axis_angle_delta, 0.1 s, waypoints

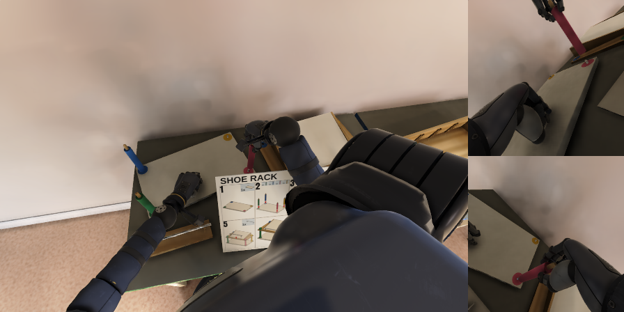R 381 -362 198, 4 -2 -100, 95 -30 4, 16, tips 15 32 124, 22 62 125, 4 63 125, -13 57 122, -27 60 110. L 467 -176 28, 25 -42 -87, -44 75 -49, 0, tips 21 -44 80, 17 -51 125, 6 -43 74, -10 -40 66, -22 -38 60. Base. Head -40 56. Camera 102 -44 767, 42 -36 -83, -64 -77 0

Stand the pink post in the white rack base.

right position: 0.3 0.2 -1.6; rotation: 0.95 0.21 0.24 0.2; gripper: 0.1; thumb: 0.2 1.6 -0.5; index: -0.2 -1.2 -0.4; middle: 0.0 -0.7 -0.3; little: 0.0 0.0 0.0
left position: -0.1 0.4 -1.4; rotation: 0.84 0.44 0.33 1.6; thumb: 0.1 -0.1 0.1; index: 0.3 1.5 -0.6; middle: 0.0 0.0 0.0; ring: 0.0 0.1 0.0; little: 0.0 0.0 0.0
base: 0.0 0.0 0.1
head: 0.2 0.0
